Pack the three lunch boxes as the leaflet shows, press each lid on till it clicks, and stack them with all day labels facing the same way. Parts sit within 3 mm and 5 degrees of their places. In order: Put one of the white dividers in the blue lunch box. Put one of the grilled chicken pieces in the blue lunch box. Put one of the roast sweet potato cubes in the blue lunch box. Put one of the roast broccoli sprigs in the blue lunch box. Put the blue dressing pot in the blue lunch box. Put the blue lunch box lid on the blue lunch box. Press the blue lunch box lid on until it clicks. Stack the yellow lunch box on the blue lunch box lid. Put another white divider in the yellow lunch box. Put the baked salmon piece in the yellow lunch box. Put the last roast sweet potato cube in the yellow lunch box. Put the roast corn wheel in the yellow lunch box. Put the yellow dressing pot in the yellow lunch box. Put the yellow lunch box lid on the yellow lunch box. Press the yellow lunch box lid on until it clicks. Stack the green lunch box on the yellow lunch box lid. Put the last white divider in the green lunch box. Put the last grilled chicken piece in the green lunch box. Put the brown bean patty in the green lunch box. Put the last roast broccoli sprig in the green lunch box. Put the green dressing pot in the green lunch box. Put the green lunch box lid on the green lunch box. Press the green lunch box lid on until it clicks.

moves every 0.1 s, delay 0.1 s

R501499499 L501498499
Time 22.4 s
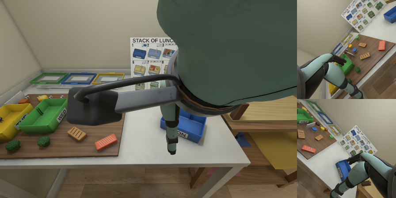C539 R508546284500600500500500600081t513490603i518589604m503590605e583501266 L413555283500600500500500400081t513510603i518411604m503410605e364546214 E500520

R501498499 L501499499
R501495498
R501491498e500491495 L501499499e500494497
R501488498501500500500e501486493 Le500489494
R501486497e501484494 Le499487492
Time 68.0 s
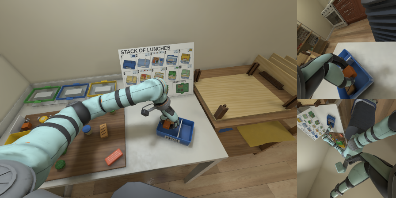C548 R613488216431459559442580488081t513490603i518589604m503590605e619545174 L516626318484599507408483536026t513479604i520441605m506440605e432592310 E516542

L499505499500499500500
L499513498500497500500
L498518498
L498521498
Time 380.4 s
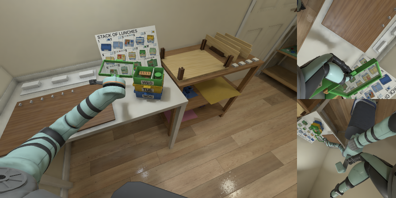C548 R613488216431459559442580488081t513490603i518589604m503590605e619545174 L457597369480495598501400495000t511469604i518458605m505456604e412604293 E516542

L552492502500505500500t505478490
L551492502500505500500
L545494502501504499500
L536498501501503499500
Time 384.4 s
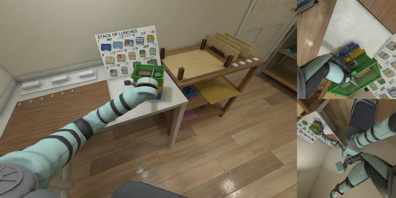C548 R613488216431459559442580488081t513490603i518589604m503590605e619545174 L492604370496502600490401502003t511471604i518457605m505455604e432605301 E516542

Lt500502500i500497500m500497500
Lt501505500i499492500m500493501
Lt501504500i500491500m500493501
Lt501502500i501493500m500495501
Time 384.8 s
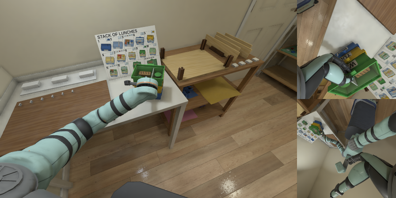C548 R613488216431459559442580488081t513490603i518589604m503590605e619545174 L492604370496502600490401501010t511474604i518452605m505451605e432605301 E516542

Lt501500500i502497500
L499499498
L499497490
L499493483i501500500
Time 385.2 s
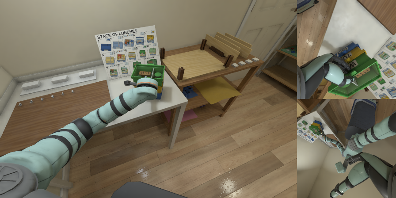C548 R613488216431459559442580488081t513490603i518589604m503590605e619545173 L492604369496502600490400501015t512475604i519447605m505447605e432605301 E516542

L500483486
L500474495499500500500t500497500i501502500m500503500
L500476505493500501500t500495500i500505500m500505500
L500483512487500501500t500495500
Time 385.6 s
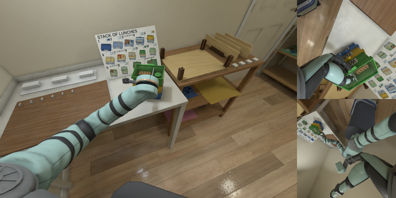C548 R613488216431459559442580488081t513490603i518589604m503590605e619545174 L493597366496504600490401504013t513474604i520448605m505448605e435606300 E516542

L501490516484500501500t500496499i499502499m500502499
L501493517483501501500t501489496i499505498m500505497
L501494518483501501500t500498500i500501500m500501500
L501495518483501501500t501493498i500504500m500504499
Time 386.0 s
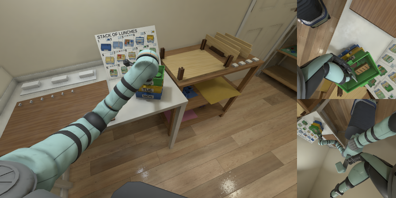C548 R613488216431459559441580488081t513490603i518589604m503590605e619545173 L493594373497528596492404528000t513466603i519453604m505454604e445600305 E516542

L501495518484501502500t501489495i499506498m500506497
L502495518484501501500t500504502i500499501m500498501
L501496518483500501500t499506502
L501498518484501501500m500496502
